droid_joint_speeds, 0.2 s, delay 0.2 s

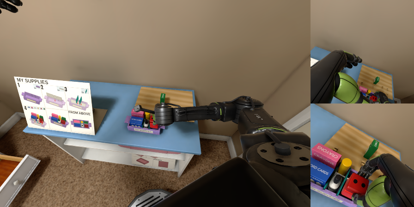R joints 47 50 -73 125 19 -92 109, 439 -199 875, 12 14 -98, 81 -58 2, 35, tips 15 19 124, 23 69 125, 6 69 125, -10 43 56, -22 42 51. L joints 100 38 -40 96 95 -90 82, 440 82 1391, -12 -77 -62, -99 7 11, 96, tips 15 12 123, 21 -106 124, 4 -106 125, -13 -107 122, -28 -104 102. Torso joints 456. Base. Head -25 48. Camera 94 -34 1423, 60 -29 -75, -43 -90 0

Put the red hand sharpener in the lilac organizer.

[-0.09, -0.02, -0.04, -0.09, -0.12, 0.11, 0.03, 0.79, 0.000, 0.000, 0.000, 0.000, 0.000, 0.000, 0.000, 0.000, 0.000, 0.000, 0.000, 0.000, 0.000, 0.000, 0.000, 0.00, 0.00, 0.00, 0.00, 0.00, 0.00, 0.00, 0.00, 0.000, 0.000, 0.000, 0.000, 0.000, 0.000, 0.000, 0.000, 0.000, 0.000, 0.000, 0.000, 0.000, 0.000, 0.000, 0.000, 0.000, 0.000, 0.00, 0.00, 0.00]
